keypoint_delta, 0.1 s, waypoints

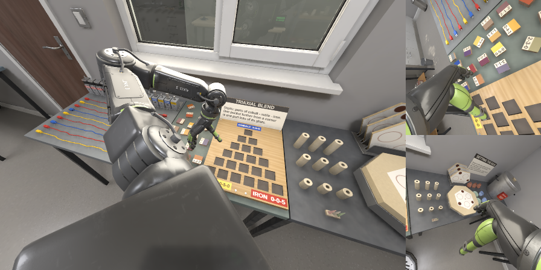R 445 117 -11, 0 100 0, 89 0 46, 96, tips 15 -12 123, 21 106 124, 4 106 125, -13 107 122, -28 104 102. L 16 477 380, 34 91 -23, 92 -37 -12, 96, tips 15 12 123, 21 -106 124, 4 -106 125, -13 -107 122, -28 -104 102. Base. Head 63 49. Camera 596, 0 75 66, 100 0 0

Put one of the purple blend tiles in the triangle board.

R500500500500500500500500500t500500500 L480488517465534510457495536i500500500m500500500 B499500500 E499500
